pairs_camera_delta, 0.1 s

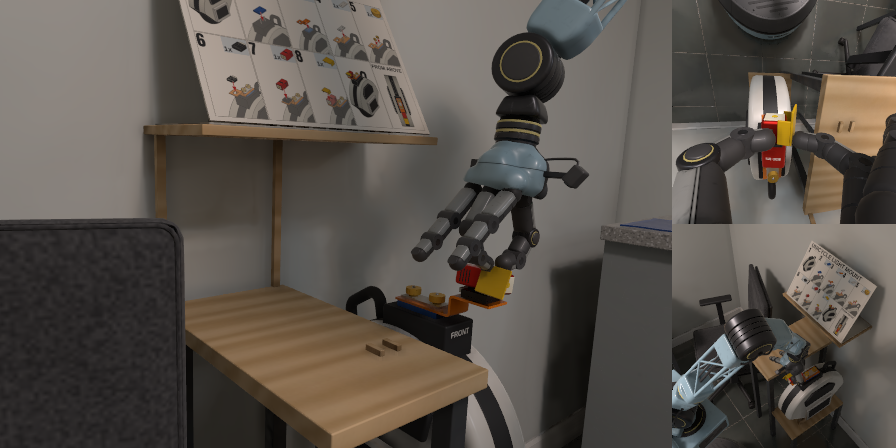R 221 63 720, -16 99 5, -77 -9 -63, 19, tips 0 -22 158, 30 124 157, 0 20 160, -30 123 159. Base. Camera 1059, 3 -99 -15

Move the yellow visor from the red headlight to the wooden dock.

position x=+0 y=+1 z=+0 grip=+1 thumb thumb_x=+0 thumb_y=+0 thumb_z=+0 index index_x=+0 index_y=+2 index_z=-1 middle middle_x=+0 middle_y=+0 middle_z=+0 ring ring_x=+0 ring_y=+2 ring_z=-2 | base forward=+0 left=+0 turn_left=+0.0
